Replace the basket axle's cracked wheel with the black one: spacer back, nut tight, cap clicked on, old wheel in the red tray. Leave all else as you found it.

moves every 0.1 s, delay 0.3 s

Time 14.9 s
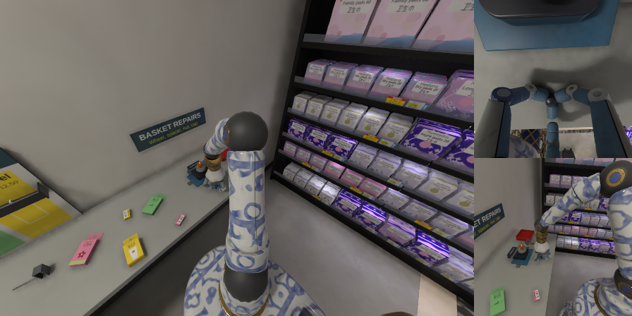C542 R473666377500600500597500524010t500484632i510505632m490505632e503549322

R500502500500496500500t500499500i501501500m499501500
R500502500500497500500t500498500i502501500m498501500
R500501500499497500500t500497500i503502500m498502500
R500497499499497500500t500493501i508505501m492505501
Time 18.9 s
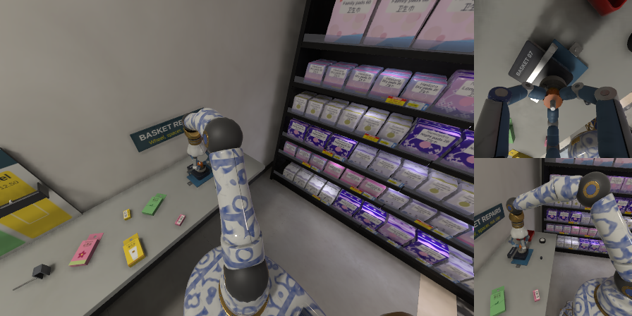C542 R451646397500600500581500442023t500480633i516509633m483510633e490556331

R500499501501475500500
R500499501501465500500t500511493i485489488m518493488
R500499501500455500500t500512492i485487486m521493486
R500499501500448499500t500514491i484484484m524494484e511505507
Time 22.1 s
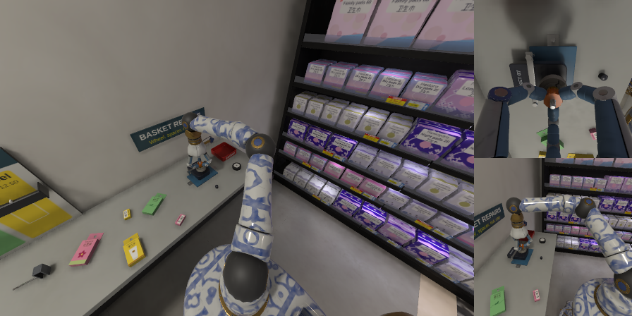C542 R450646397500600500545500411020t500481632i516508633m485509632e518582351

hold
hold
R501500500500500500500
hold
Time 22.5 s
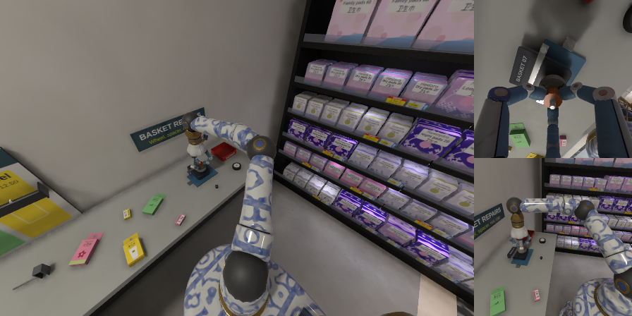C542 R450645397500600500567500426020t500481632i516508633m485509632e519583351

hold
hold
R500500500500500500500
hold
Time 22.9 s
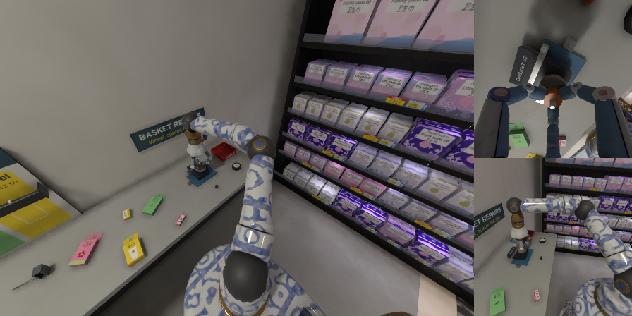C542 R450645397499600500567500426020t500481632i516508633m485509632e518583351

hold
hold
R502500501500499500500t500511493i484490487m514492490
R503499502t500503498i494497497m505498497
R503499502500501499500t500499500i501500500m500501500
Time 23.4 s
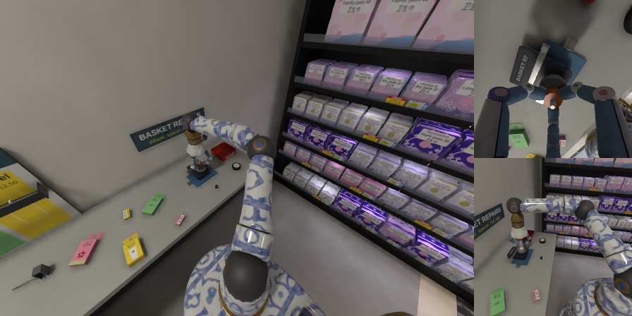C542 R450645397499600500568501426020t500481632i517508633m486509632e518583351

R503500502500506499500t500498500i501501500m500501500
R502500501500515500500t500498500i502501500m500501499
R501500500500525501500t500498500i503501500m500501499
R500500499500539501500t500494500i506503500m496503499e498493497
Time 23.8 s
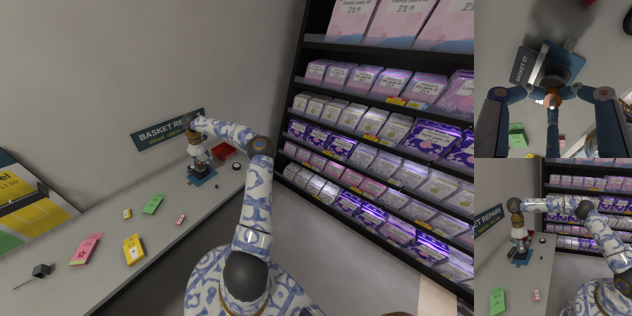C542 R450645397500600500566500425024t500479632i517509633m483510633e518582351

R499500499500552500500t500495500i505503500m495503500
R498500499500558500500t500498500i503503500m495502500
R497499499500559501500e494488494
R498499500500559501500m499500500
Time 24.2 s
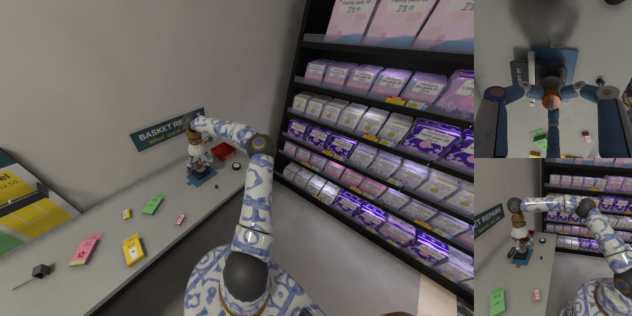C542 R450645397500600500518500402033t500474633i522511633m480512632e517579349

R499500501500559501500
R499500500500559501500e493488493
R500499500500559501500
R500499501500559501500
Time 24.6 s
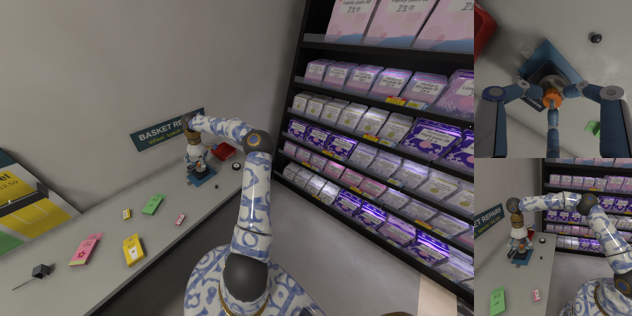C542 R450646397500600500436500423036t500474632i523513633m477513632e514573346

R499500501500558501500e491490493
R500500501500559501500
R500499501500559501500
R500499501500559500500e490491494
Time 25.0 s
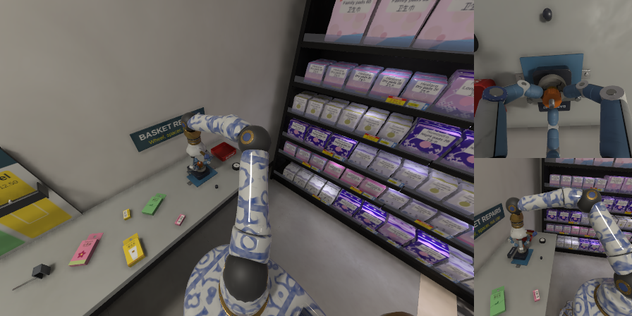C542 R450645397500600500400500499036t500474632i523513633m477513632e510568343

R500500500500558500500
R501500500500558501500
R501499500500559501500
R501499500500559501500e491493493
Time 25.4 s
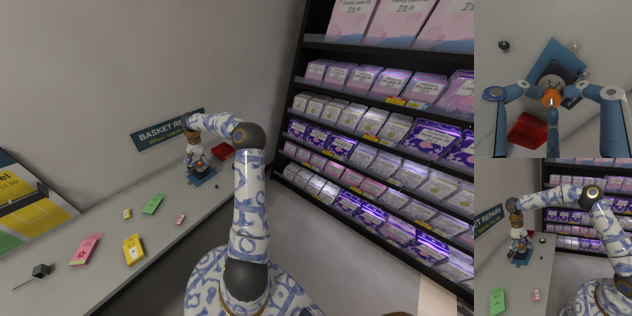C542 R450646397500600500435500576036t500474632i523513633m477513632e506564340

R501500501500559501500
R502500500500558501500
R500499500500558501500
R500500499500558500500e490494494
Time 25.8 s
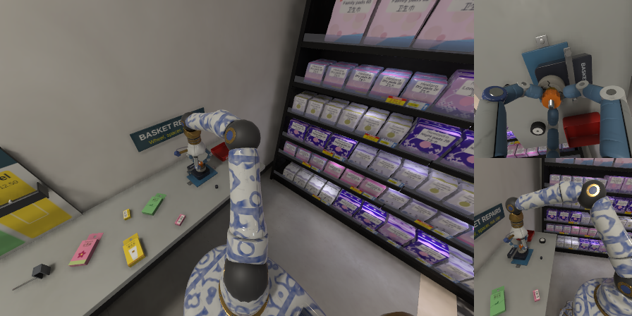C542 R450645398500600500517500599036t500474632i523513633m477513632e501561337

R501500499500559500500
R501500499500559501500
R500499499500558501500
R500499499500558500500e490497494
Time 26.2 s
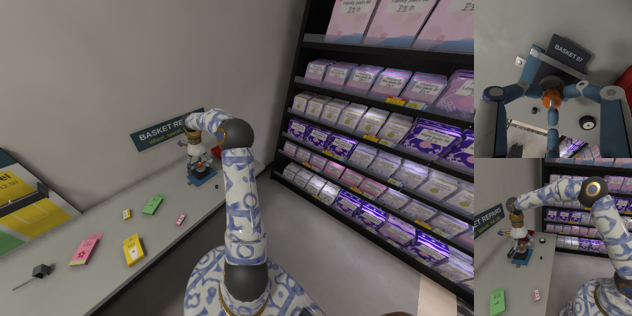C542 R451646397500600500586500551036t500474632i523513633m477513632e496558334

R500500499500557500500
R499500499500549501500
R499500499500537500500
R500500500500521500500
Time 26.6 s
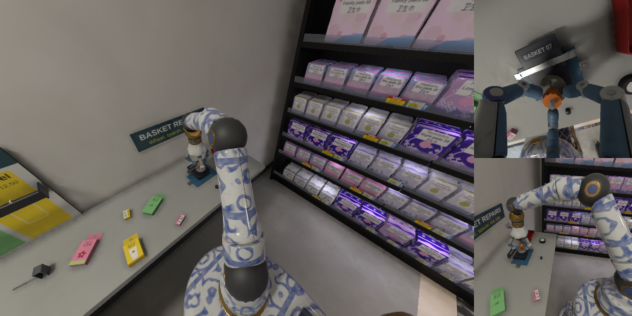C542 R451645397500600500595500469036t500474632i523513633m477513632e492556331

hold
hold
hold
R500500500500501500500t500503500i497499500m502499500
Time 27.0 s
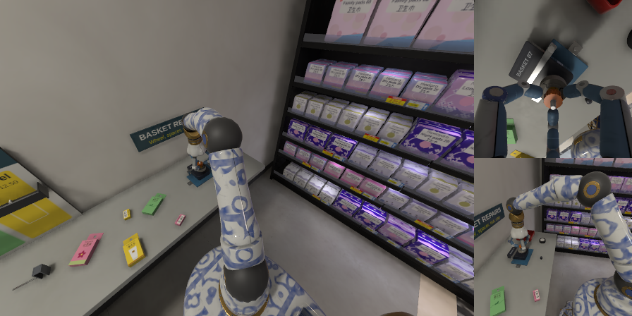C542 R451645397500600500578500437036t500474632i523513633m477513632e490556330

R500500500500503500500t500505500i495498500m504498500
R500500499500501500500
R500500499500497500500t500503500i495497499m504498500
R500500500500496500500t500503500i495497499m504498500
R500500500500494500500t500503500i496497500m504498500
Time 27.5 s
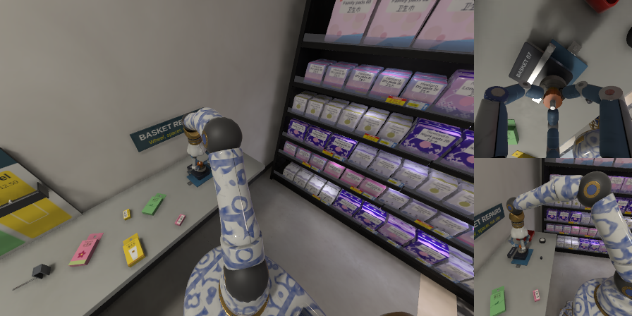C542 R451645397500600500576500436030t500478632i520512633m479512632e489556330

R500499500500485500500t500498500i501500500m504497500
R500499500500474500500t500500499i498498498m501499499
R500500501500460499500t500505497i492495495m506497496e510504506
R500500501500448499500t500509495i488492492m510494492
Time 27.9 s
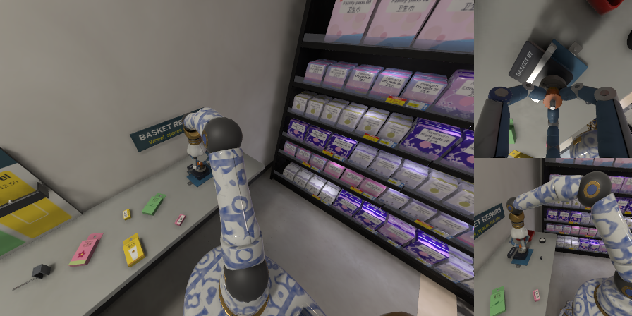C542 R451645397500600500582500443023t500480633i516510633m483510633e490556330

R500499501500443500500t500509494i487491490m512493491
R500499501500442500500t500509495i488491491m512494492
R500499501500441499500e512505508
R499499501500441499500
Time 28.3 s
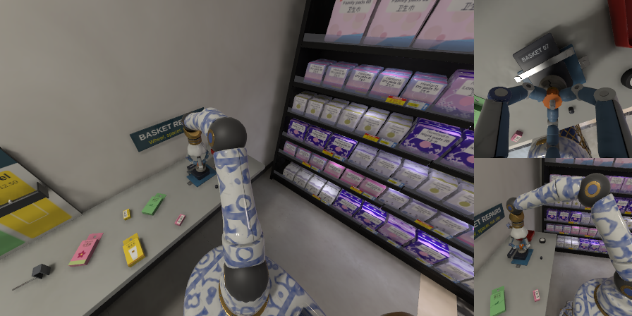C542 R451645397500600500600500502021t500481632i515511632m484509632e494557332

R499499501500441500500
R499499501500442500500e512507507
R499499501500442499500
R499499501500442499500
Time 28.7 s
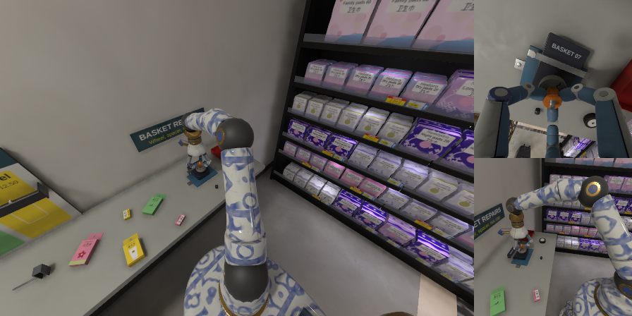C542 R450646397500600500563500578021t500481632i515511632m484508632e499559335

R499499501500441500500e512508508
R499499501500442500500
R499499500500441499500e511510509
R498499500500442499500
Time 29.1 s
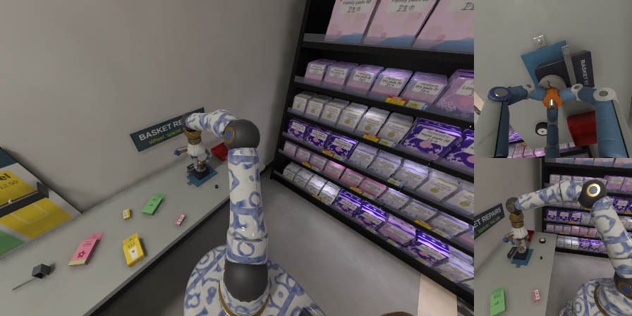C542 R450645398500600500482500598021t500481632i515510632m484508632e504562339

R499499500500441499500
R499499499500441500500e511510508
R499499499500441500500
R500499499500442499500
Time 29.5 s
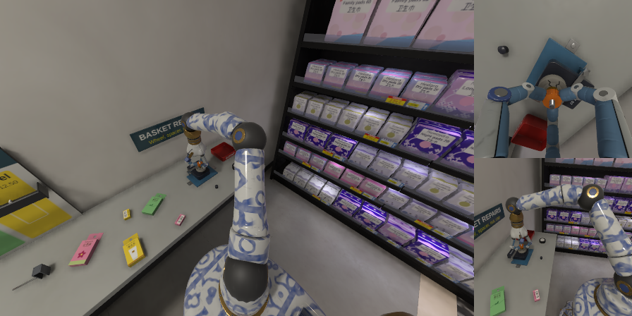C542 R450645397500600500413500550020t500481632i515510633m485508632e508566342

R500499499500441499500e509513508
R500499499500441499500
R500499499500442499500
R500499499500442499500e508513507
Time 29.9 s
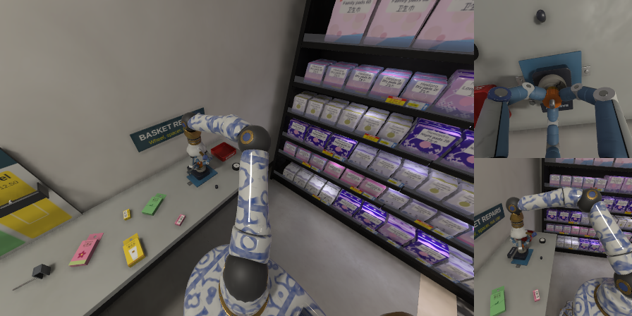C542 R450645397500600500406500466020t500481632i515510633m485508632e512571345

R501499499500442500500
R501499499500441500500
R501499500500441499500e506513506
R501499500500443499500
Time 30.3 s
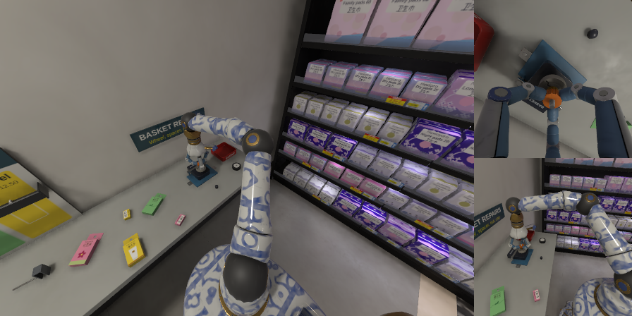C542 R450645397500600500465500406021t500481632i515510633m485508632e516576348

R501499500500452500500
R501499500500463500500
R501499500500479500500e502506502
hold
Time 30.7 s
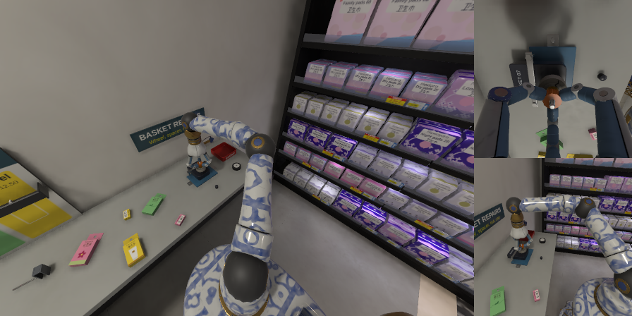C542 R450645397500600500546500411021t500481632i515510633m485508632e518581350

Rt500508495i489492491m509496494
Rt500507496i490493493m508496495
Rt500505496i492494494m507497496
R500500500500501500500t500502499i497498498m502499499
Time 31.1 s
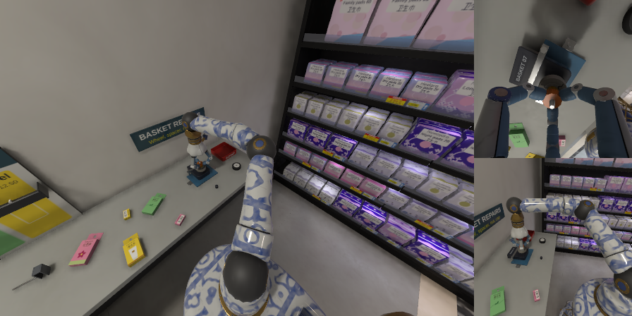C542 R450645397500600500567500426021t500481632i515510633m484508632e518582351

R500500500500505500500t500499500i501500500m499500500
R500500500500514500500t500499500i501501500m499501500
R500500499500524500500t500498500i502501500m499501500
R500500499500539501500t500498500i502501500m498501500e499493497
R499500500500552501500t500494500i506503500m494502500
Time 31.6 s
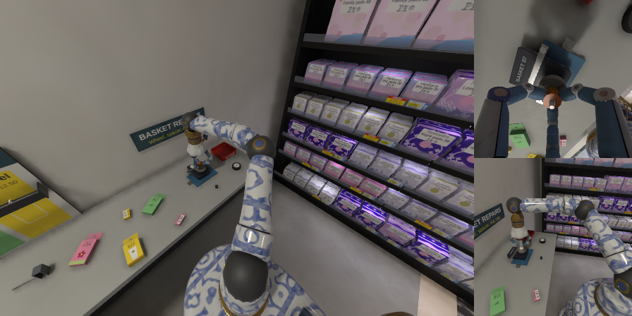C542 R450645397500600500563500422023t500479632i516510633m483509632e518582351

R500500500500557500500t500494500m495503500
R499499500500558501500t500497500e494488494
R499499500500559501500i502500500
R499499500500558501500t500501500
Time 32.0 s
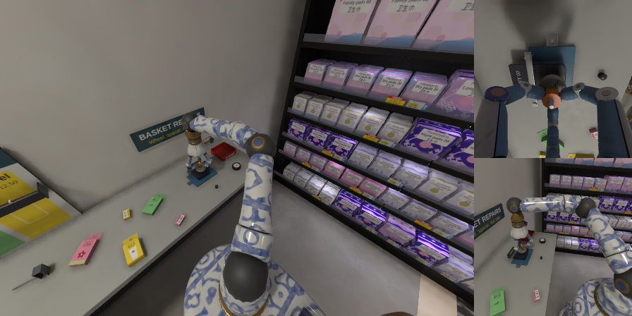C542 R450645397500600500506500400031t500475632i520512633m480511632e516577349

R498500500500559500500t500501500e492488494
R499500501500559500500
R500500502500559501500
R500499501500559501500e492489492
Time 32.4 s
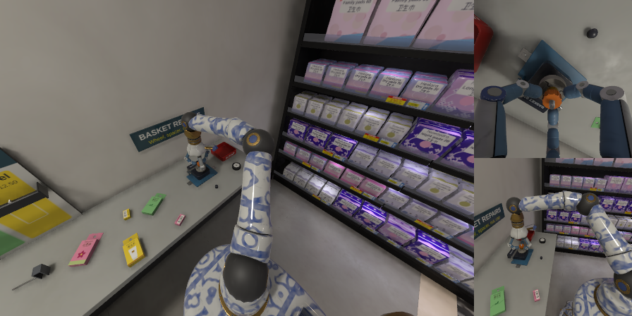C542 R450645397500600500428500430036t500473632i522513633m478513632e513572346

R500499500500559501500
R500499501500559501500
R501499501500559500500e491491493
R501499501500558500500
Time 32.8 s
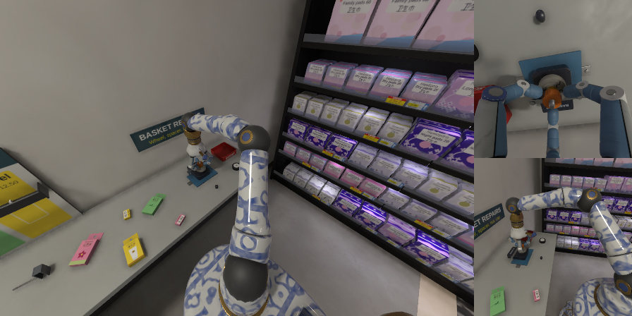C542 R450645397500600500401500510036t500474632i522513633m478513632e509567343

R501500501500559501500
R500500500500559501500
R500499499500559501500e491493493
R501499500500558501500
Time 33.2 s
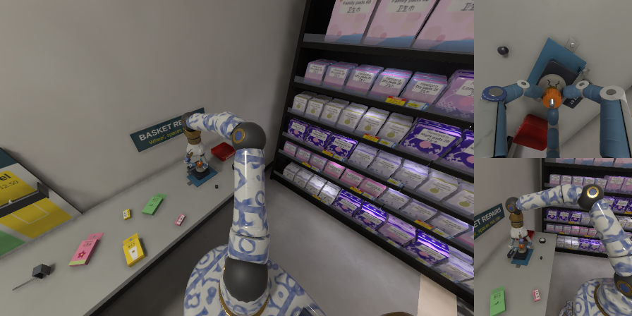C542 R450645398500600500443500582036t500474632i522513633m478513632e505563339

R502500500500559501500
R501499500500559500500
R500500500500559500500e489494494
R500500499500558501500
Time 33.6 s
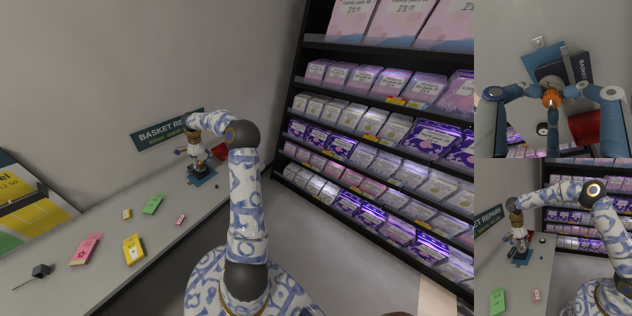C542 R450645398500600500526500596036t500474632i522513633m478513632e500560336

R501500499500558501500
R500499499500558500500
R500499499500559500500e490497494
R500500499500557500500
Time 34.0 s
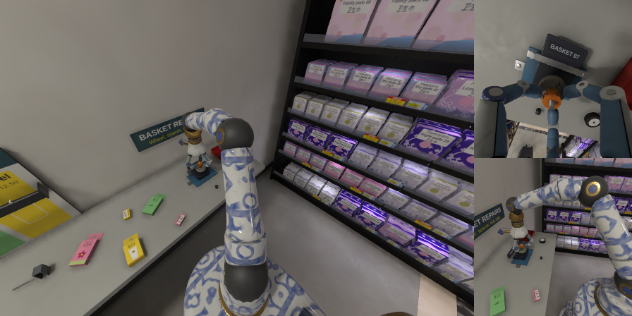C542 R451645397500600500591500542036t500474632i522513633m478513632e495557333

R500500499500548501500
R499499499500537501500
R500500500500521500500
R500500500
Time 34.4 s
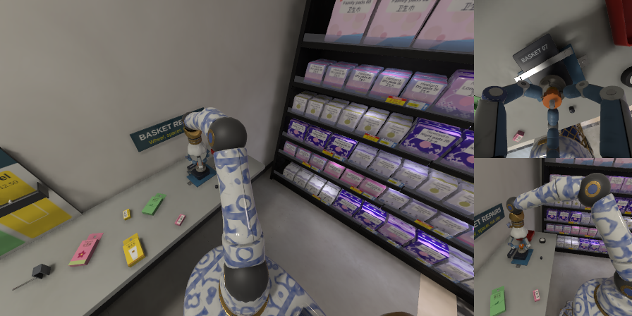C542 R451645397500600500592500461036t500474632i522513633m478513632e491556330

hold
hold
R500500500500501500500t500505500i495497500m504498500
R500500500500503500500
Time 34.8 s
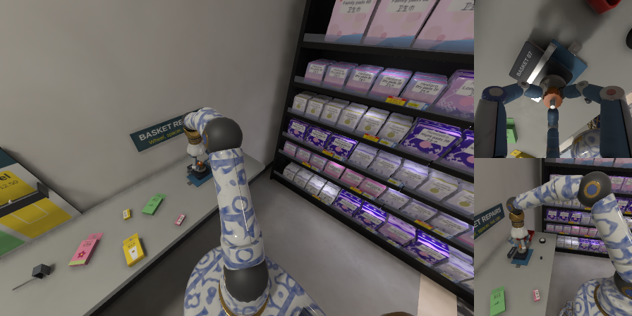C542 R451645397500600500579500438036t500474632i522513633m478513632e490555330

R500500500500501500500t500504500m504498500
R500500500500498500500t500503500i495497500m504498500
R500500500500496500500t500503500i495497500m504497500
R500500500500494500500t500501500i500500499m504497500
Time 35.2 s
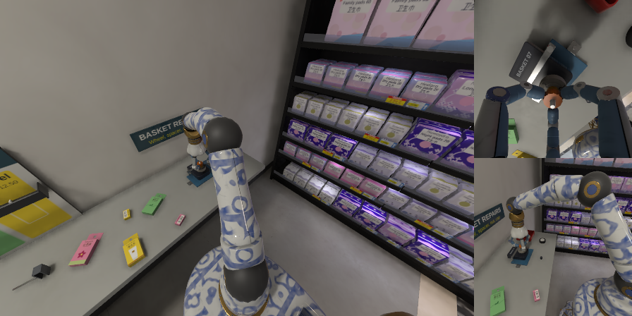C542 R451645397500600500577500437027t500478632i518510633m481511632e490555330

R500500500500485500500t500499500i498499499m500499500
R500500500500474500500t500503498i493496496m505498497e507502504
R500500500500459499500t500507496i489493493m509496494
R500500501500448499500t500508496i489493493m510496494
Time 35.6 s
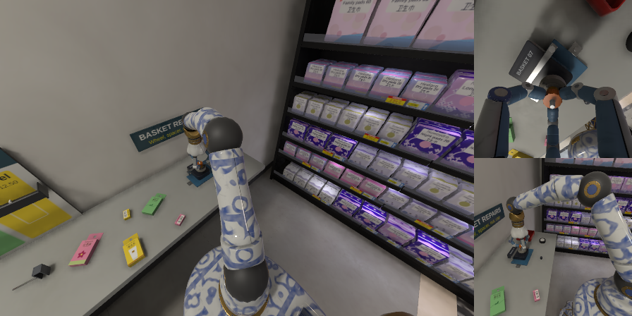C542 R451645397500600500585500447024t500479633i517510633m484509633e490556330

R500499501500442500500t500508495i489492492m511496493e512504507
R500499501500442500500t500508495i488491491m513495492
R500499501500442500500t500509495m513494491
R500499501500442500500e513506507
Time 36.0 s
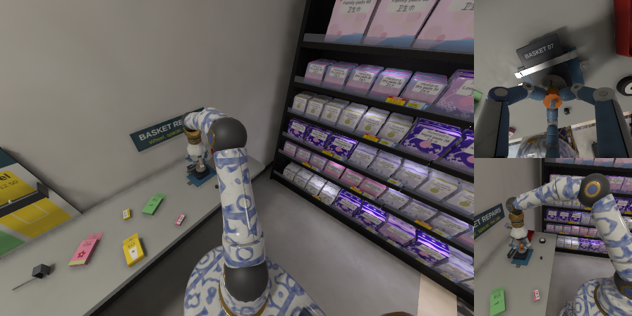C542 R451645397500600500599500514021t500481632i515510632m484508632e494557333

R500499501500442500500
R499499501500441499500
R499499501500442499500e512507508
R499499501500441500500
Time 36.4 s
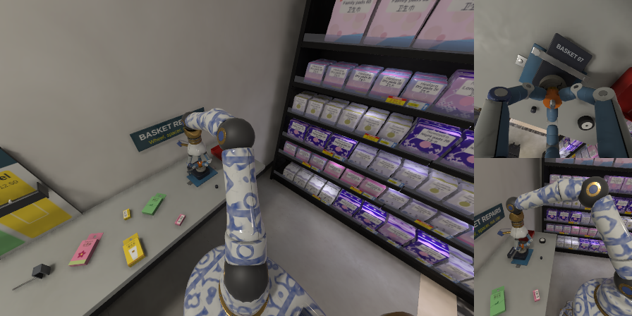C542 R450645397500600500554500584021t500481632i515509632m484508632e499559335

R499499501500441500500
R499500501500442499500i488491491m514496491e511509508
R499500500500441499500
R499500500500442500500
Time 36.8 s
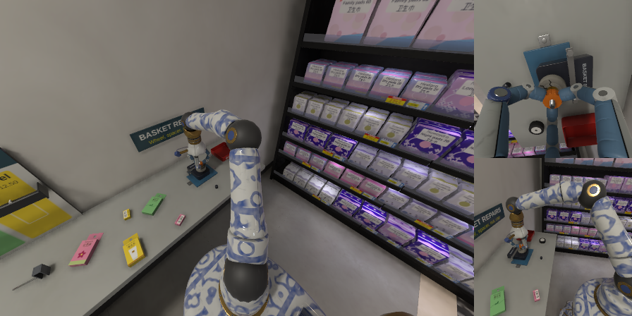C542 R450645397500600500471500596021t500480632i515509632m484508632e504562339

R499500500500442500500e511511508
R499500500500441499500
R499500499500441499500
R499500499500441499500e510512508
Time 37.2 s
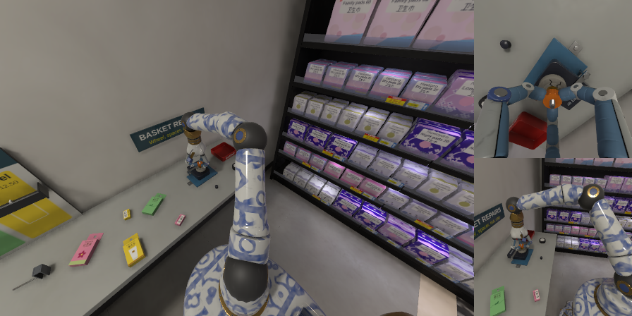C542 R450645397500600501408499540021t500480632i515509633m484508632e509566342

R499500499500442499500
R500500499500442499500
R500500499500442499500e508513508
R500500499500442499500
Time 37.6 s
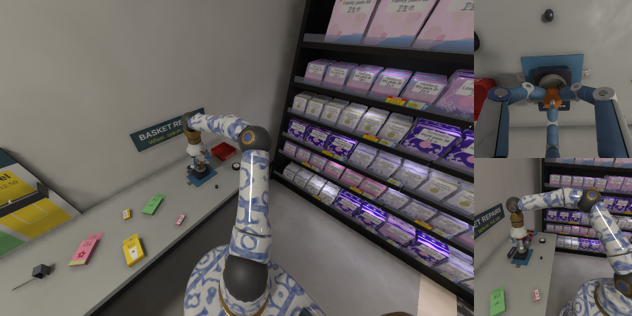C542 R450645397500600500410500456021t500480632i515509633m485508632e512571345

R501500499500441499500
R501500499500441499500e507514507
R501500499500441499500
R501500499500443500500
